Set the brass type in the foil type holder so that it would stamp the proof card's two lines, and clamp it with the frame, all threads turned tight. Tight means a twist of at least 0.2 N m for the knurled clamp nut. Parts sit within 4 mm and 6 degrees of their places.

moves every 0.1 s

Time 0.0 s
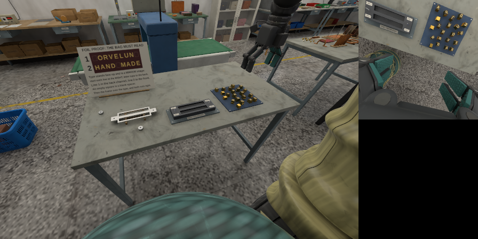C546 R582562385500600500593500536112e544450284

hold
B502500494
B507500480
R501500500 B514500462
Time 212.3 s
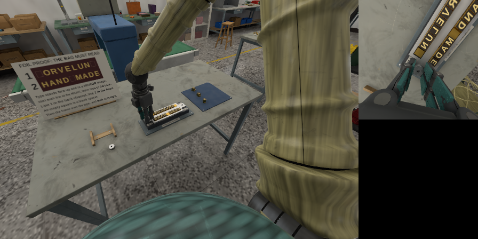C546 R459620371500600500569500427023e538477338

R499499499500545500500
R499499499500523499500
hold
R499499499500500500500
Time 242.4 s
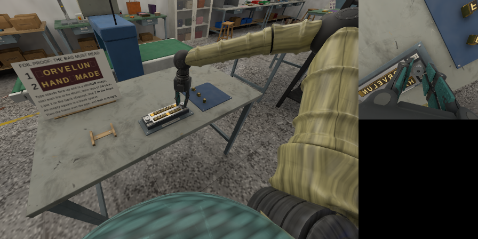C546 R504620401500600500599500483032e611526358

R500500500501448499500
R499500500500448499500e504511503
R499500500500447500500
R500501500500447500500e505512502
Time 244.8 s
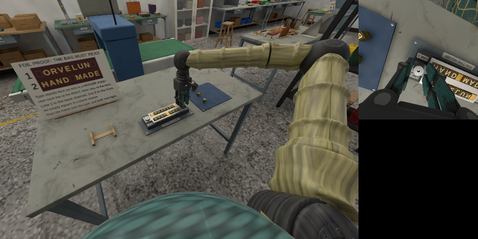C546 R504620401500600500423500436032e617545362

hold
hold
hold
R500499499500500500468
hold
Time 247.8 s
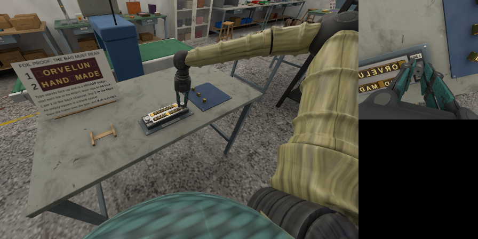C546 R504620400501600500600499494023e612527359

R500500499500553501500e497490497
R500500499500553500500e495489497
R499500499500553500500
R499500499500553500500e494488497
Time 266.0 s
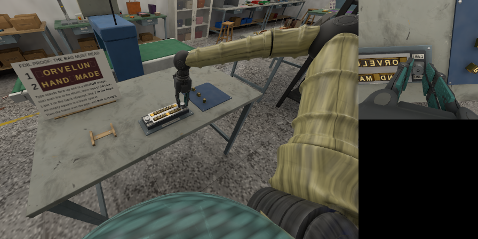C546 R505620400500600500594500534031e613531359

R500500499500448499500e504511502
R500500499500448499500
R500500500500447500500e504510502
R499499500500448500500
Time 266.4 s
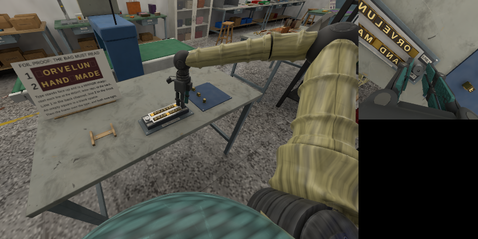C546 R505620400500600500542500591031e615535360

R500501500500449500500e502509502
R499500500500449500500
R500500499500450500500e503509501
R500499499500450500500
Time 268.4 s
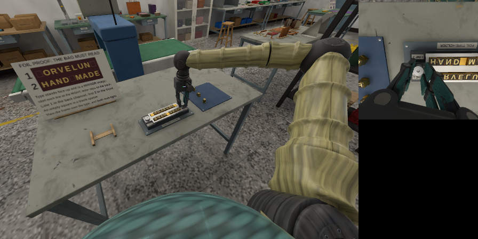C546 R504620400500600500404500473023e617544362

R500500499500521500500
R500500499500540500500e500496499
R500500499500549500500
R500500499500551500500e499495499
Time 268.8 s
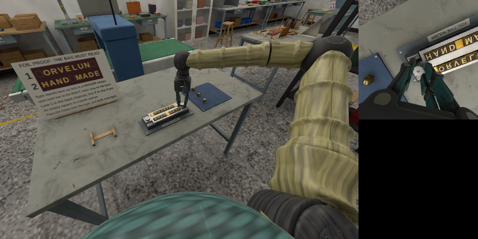C546 R505620400500600500402500521023e617542361

R500500499500551500500
R500500499500551500500e499494499
R500500499500551500500
R500500499500551500500e498494499
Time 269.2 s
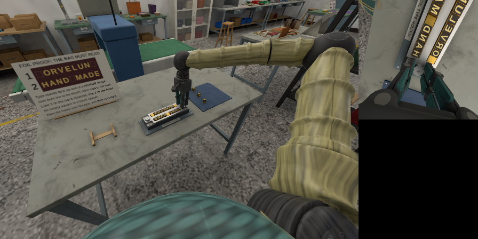C546 R504620400500600500444500583023e616539361

R500500499500551500500
R500500499500551500500e498494499
R500500499500551500500
R500500499500551500500e499493498
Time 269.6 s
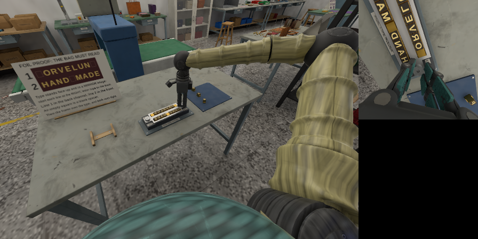C546 R504620400500600500516500599023e615536360

R500500499500551500500
R500500499500552500500e498492498
R500500499500552500500
R500500499500546500500e497493499
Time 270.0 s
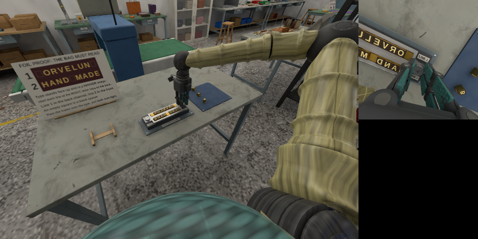C546 R504620400500600500580500560023e614532360

R500500499500536500500
R500500499500530500500
R500500499500528500500e498496499
R500500499500528500500
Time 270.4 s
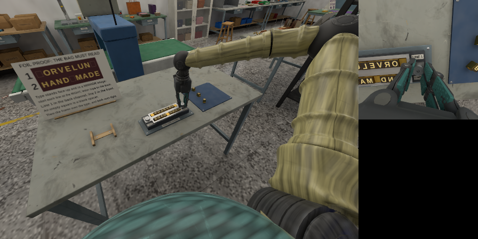C546 R505620401500600500599500515023e613530359

R500500499500528500500
R499500499500528500500e499495499
R499500499500528501500
R500500499500529501500
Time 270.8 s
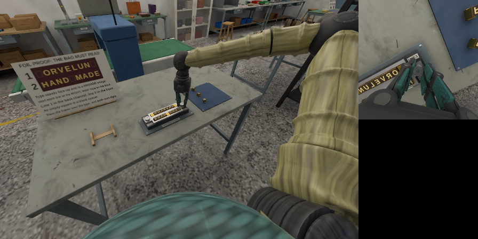C546 R504620400500600500597500474023e612528359

R500500499500529500500e497495499
R500499499500523500500
R499499499500516500500
R499499499500512500500
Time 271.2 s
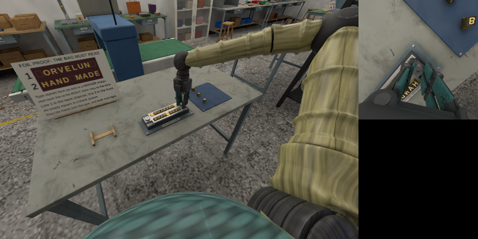C546 R504620400500600500583500445023e611525358

R499499499499510500500
R499499499499510500500
R500500500500499500500
hold
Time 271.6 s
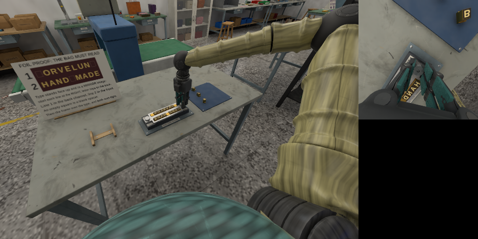C546 R505620400500600500579500438023e610524358

hold
hold
hold
R500499499500500500510
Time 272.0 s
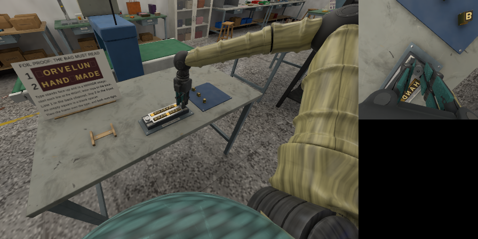C546 R505620400500600500580500440023e611524358

hold
hold
R499500500
hold
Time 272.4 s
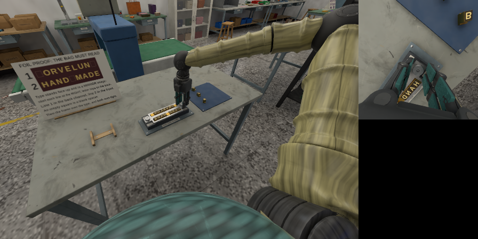C546 R505620400500600500580500440033e611524358

R499493500
R500483500e503496496
R505474503e508495493
R511468506e512494490
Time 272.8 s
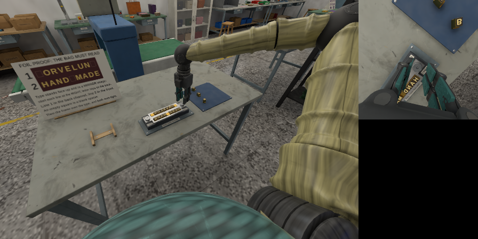C546 R506612401500600500580500440033e612523356

R517465510e515495488
R522463513500500499540e516495486
R524463515500500499540e515495487
R523465514500500500540e514496488
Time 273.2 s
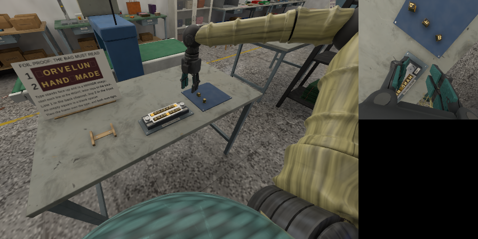C546 R516597407500600500580500440064e619521351

R520470513500500500540e511497490
R517476510500500499538e507498493
R510485506
R503494502
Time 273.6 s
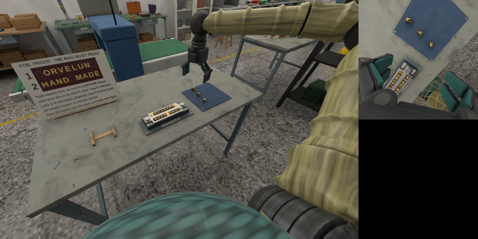C546 R522588411500600500580500440112e623520347

hold
hold
hold
hold
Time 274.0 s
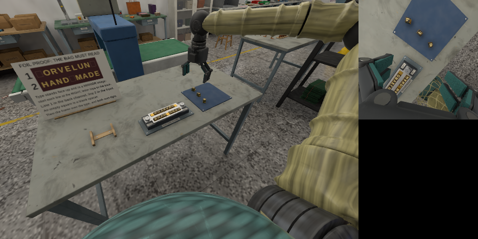C546 R522588411500600500580500440112e623520347

hold
hold
hold
hold
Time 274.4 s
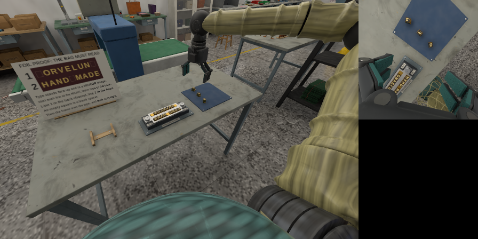C546 R522588411500600500580500440112e623520347

done
